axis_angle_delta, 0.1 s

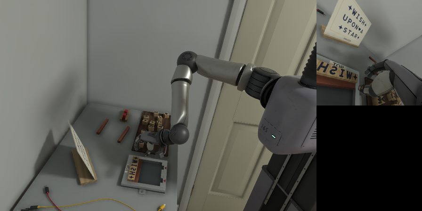R 450 -239 861, 15 -19 -97, 60 -76 24, 28, tips 13 19 105, 20 59 105, 5 59 105, -8 34 56. Base. Camera 681 500 1495, -30 -82 -48, -95 27 14

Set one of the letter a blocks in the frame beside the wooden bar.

position: -1.5 -2.2 0.1; rotation: 0.17 0.12 -0.98 10.7; gripper: 2.9; thumb: 0.0 0.0 0.0; index: 0.0 0.1 0.0; middle: 0.0 0.0 0.0; ring: 0.0 0.0 0.0
base: 0.0 0.0 0.0
